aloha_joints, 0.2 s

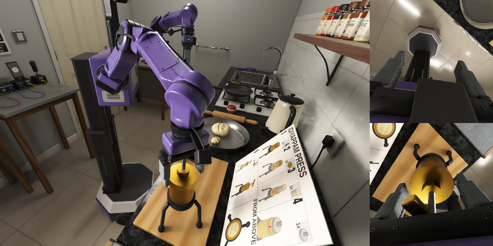R joints 146 29 -59 65 42 -89 -153, 354 -711 212, 0 0 -100, -92 -39 0, 88. L joints 137 6 78 75 96 120 -154, 422 -47 356, 0 0 -100, 0 -100 0, 94. Torso joints 787. Camera 308 -1004 542, 12 84 -52, 99 -10 6
[2.394, 0.104, 1.359, 1.305, 1.671, 2.095, -2.692, 1.00, 2.550, 0.514, -1.032, 1.130, 0.738, -1.551, -2.676, 0.94, 0.787]

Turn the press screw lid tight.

[2.394, 0.104, 1.358, 1.305, 1.671, 2.095, -2.693, 1.00, 2.548, 0.513, -1.030, 1.130, 0.738, -1.550, -2.676, 0.71, 0.786]
